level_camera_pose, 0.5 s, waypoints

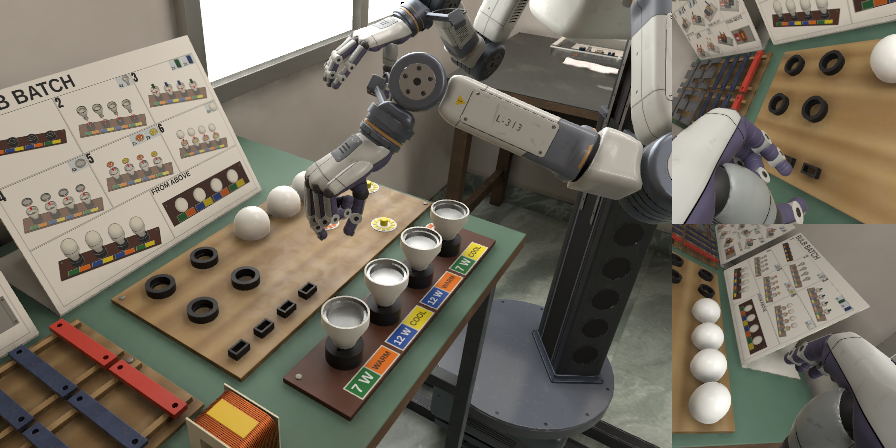R 52 371 1031, -30 94 -15, -84 -34 -43, 96, tips 15 -12 123, 21 106 124, 4 106 125, -13 107 122, -28 104 102. L 5 434 649, 3 100 -9, 96 0 26, 12, tips 15 -27 124, 15 -65 126, 6 -44 74, -10 -40 66, -21 -39 59. Base. Camera 1358, 1 55 84, 100 -1 0
R513593508470594485416466457096t500500500i500500500m500500500r500500500l500500500 L501608412503600491596500526012t500500500i500500500m500500500r500500500l500500500 B500500500

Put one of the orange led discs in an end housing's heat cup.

L498620449500600500600500510010t500498500r500500501l500500501
